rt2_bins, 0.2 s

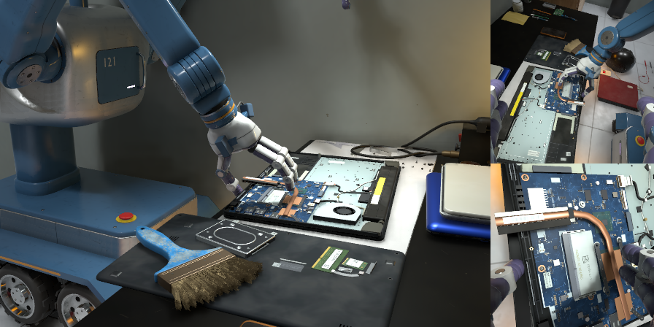R 610 -178 37, 34 37 -87, 94 -6 34, 95, tips 0 -56 146, 12 56 146, -12 56 147. L 613 52 364, 9 -82 -57, -98 -18 11, 126, tips 0 75 145, 12 -74 147, -12 -74 147. Camera 936 -958 349, -40 86 -31, 91 42 -1

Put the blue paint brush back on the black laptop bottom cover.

0 139 129 129 128 128 128 80 128 129 128 128 128 128 128 128 128 128 128 128 128 128 128 0 128 128 128 128 128 128 128 128 128
